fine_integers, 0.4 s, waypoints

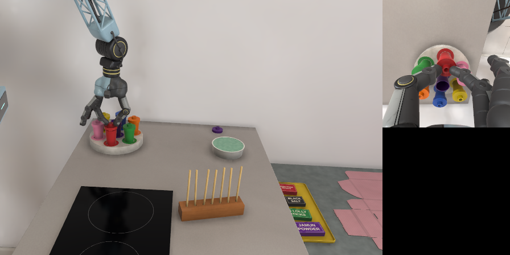R 516 206 132, -4 1 -100, -96 26 4, 15, tips 0 -21 176, 30 95 176, 0 17 177, -30 95 177. Camera 452 -1009 687, 27 86 -43, 96 -27 7
51621,20647,13190,18909,-24808,-549,1488,0,-2132,17564,3034,9468,17591,0,1686,17734,-3034,9467,17657

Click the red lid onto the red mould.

51701,20654,11721,18926,-24831,-420,52,0,-1331,17285,3034,9428,17609,0,709,17394,-3034,9425,17676
